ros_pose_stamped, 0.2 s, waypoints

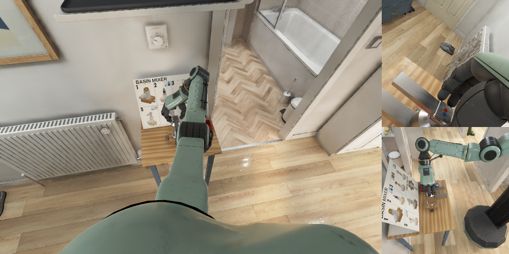R 669 -267 1034, 0 0 -100, 32 95 0, 41, tips 20 27 149, 30 86 150, 8 86 150, -13 48 80. Camera 95 -37 1758, 53 -30 -80, -49 -87 0
pose: {position: {x: 0.6691, y: -0.2668, z: 1.0339}, orientation: {x: 0.162, y: 0.987, z: 0.001, w: 0.000}}
gripper: {position: 0.0407}
thumb: {thumb_x: 0.0196, thumb_y: 0.0266, thumb_z: 0.1488}
index: {index_x: 0.0305, index_y: 0.0862, index_z: 0.1501}
middle: {middle_x: 0.0079, middle_y: 0.0864, middle_z: 0.1498}
ring: {ring_x: -0.0135, ring_y: 0.0484, ring_z: 0.0800}

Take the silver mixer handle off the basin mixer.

pose: {position: {x: 0.6692, y: -0.2670, z: 1.0318}, orientation: {x: 0.162, y: 0.987, z: 0.000, w: 0.001}}
gripper: {position: 0.0248}
thumb: {thumb_x: 0.0196, thumb_y: 0.0342, thumb_z: 0.1488}
index: {index_x: 0.0305, index_y: 0.0763, index_z: 0.1501}
middle: {middle_x: 0.0079, middle_y: 0.0764, middle_z: 0.1498}
ring: {ring_x: -0.0135, ring_y: 0.0491, ring_z: 0.0800}
